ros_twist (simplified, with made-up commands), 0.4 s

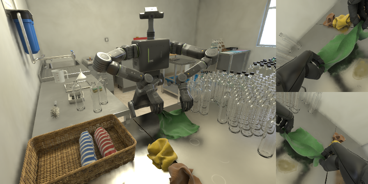R 390 -170 112, 0 5 -100, 100 10 0, 0, tips 15 47 122, 19 57 126, 4 54 124, -13 50 122, -27 53 109. L 402 27 78, -1 -5 -100, -98 21 0, 0, tips 16 -49 120, 22 -60 126, 4 -56 124, -13 -54 122, -28 -55 109. Base. Camera 1114 -633 604, -85 37 -38, 42 91 -4

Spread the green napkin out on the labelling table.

right_twist: {linear: {x: -0.002, y: 0.001, z: -0.003}, angular: {x: 0.00, y: 0.00, z: 0.00}}
right_gripper: {position: 0.000}
right_thumb: {thumb_x: 0.000, thumb_y: 0.000, thumb_z: 0.000}
right_index: {index_x: 0.000, index_y: 0.000, index_z: 0.000}
right_middle: {middle_x: 0.000, middle_y: 0.000, middle_z: 0.000}
right_ring: {ring_x: 0.000, ring_y: 0.000, ring_z: 0.000}
right_little: {little_x: 0.000, little_y: 0.000, little_z: 0.000}
left_twist: {linear: {x: -0.002, y: 0.001, z: -0.002}, angular: {x: 0.00, y: 0.00, z: 0.00}}
left_gripper: {position: 0.000}
left_thumb: {thumb_x: 0.000, thumb_y: 0.000, thumb_z: 0.000}
left_index: {index_x: 0.000, index_y: 0.000, index_z: 0.000}
left_middle: {middle_x: 0.000, middle_y: 0.000, middle_z: 0.000}
left_ring: {ring_x: 0.000, ring_y: 0.000, ring_z: 0.000}
left_little: {little_x: 0.000, little_y: 0.000, little_z: 0.000}
cmd_vel: {linear: {x: 0.000, y: 0.000}, angular: {z: 0.000}}
